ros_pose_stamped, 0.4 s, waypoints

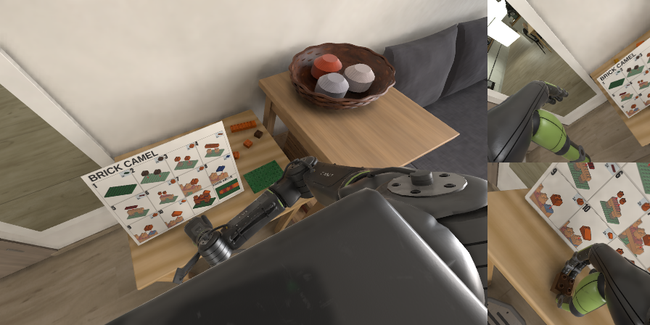R 272 50 720, 0 0 -100, 95 31 0, 31, tips 15 21 124, 24 67 126, 6 66 125, -10 40 66, -22 39 60. L 266 334 1215, 0 0 -100, -100 0 0, 96, tips 15 12 123, 21 -106 124, 4 -106 125, -13 -107 122, -28 -104 102. Base. Head -26 58. Camera 83 -28 1424, 48 -23 -85, -44 -90 0
right_pose: {position: {x: 0.2717, y: 0.0496, z: 0.7197}, orientation: {x: -0.587, y: -0.810, z: -0.001, w: 0.003}}
right_gripper: {position: 0.0306}
right_thumb: {thumb_x: 0.0152, thumb_y: 0.0208, thumb_z: 0.1243}
right_index: {index_x: 0.0237, index_y: 0.0667, index_z: 0.1255}
right_middle: {middle_x: 0.0060, middle_y: 0.0660, middle_z: 0.1252}
right_ring: {ring_x: -0.0097, ring_y: 0.0401, ring_z: 0.0661}
right_little: {little_x: -0.0215, little_y: 0.0393, little_z: 0.0600}
left_pose: {position: {x: 0.2660, y: 0.3336, z: 1.2149}, orientation: {x: 0.707, y: -0.707, z: 0.001, w: 0.001}}
left_gripper: {position: 0.0960}
left_thumb: {thumb_x: 0.0150, thumb_y: 0.0120, thumb_z: 0.1231}
left_index: {index_x: 0.0211, index_y: -0.1056, index_z: 0.1242}
left_middle: {middle_x: 0.0040, middle_y: -0.1062, middle_z: 0.1253}
left_ring: {ring_x: -0.0126, ring_y: -0.1069, ring_z: 0.1215}
left_little: {little_x: -0.0282, little_y: -0.1044, little_z: 0.1022}
base: {forward: 0.0000, left: 0.0000, turn_left: 0.000}
head: {pan: -0.452, tilt: 1.009}

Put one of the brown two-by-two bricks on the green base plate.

right_pose: {position: {x: 0.2720, y: 0.0492, z: 0.7468}, orientation: {x: -0.587, y: -0.810, z: -0.001, w: 0.003}}
right_gripper: {position: 0.0118}
right_thumb: {thumb_x: 0.0172, thumb_y: 0.0471, thumb_z: 0.1174}
right_index: {index_x: 0.0217, index_y: 0.0537, index_z: 0.1216}
right_middle: {middle_x: 0.0061, middle_y: 0.0564, middle_z: 0.1212}
right_ring: {ring_x: -0.0097, ring_y: 0.0401, ring_z: 0.0631}
right_little: {little_x: -0.0205, little_y: 0.0393, little_z: 0.0569}
left_pose: {position: {x: 0.2660, y: 0.3335, z: 1.2149}, orientation: {x: 0.707, y: -0.707, z: 0.000, w: 0.000}}
base: {forward: 0.0000, left: 0.0001, turn_left: 0.000}
